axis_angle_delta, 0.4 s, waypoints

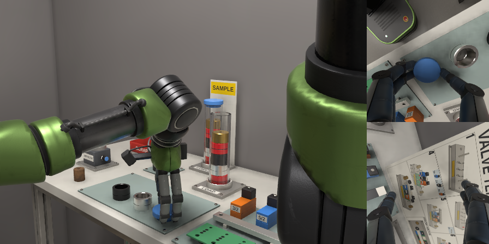R 618 -92 173, 72 10 -69, 69 -28 67, 126, tips 0 -75 146, 12 74 147, -12 74 147. L 454 180 20, 0 0 -100, 64 77 0, 44, tips 0 30 144, 12 -31 146, -12 -31 146. Camera -72 -238 335, 80 57 -20, 58 -81 0

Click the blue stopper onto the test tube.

right position: 0.0 0.0 0.0; rotation: 0.45 -0.72 0.53 0.1; index: 0.0 0.0 0.0; middle: 0.0 0.0 0.0
left position: 0.3 -0.1 3.5; gripper: 3.0; thumb: 0.0 -2.8 -1.0; index: 0.0 2.3 -0.7; middle: 0.0 2.3 -0.7
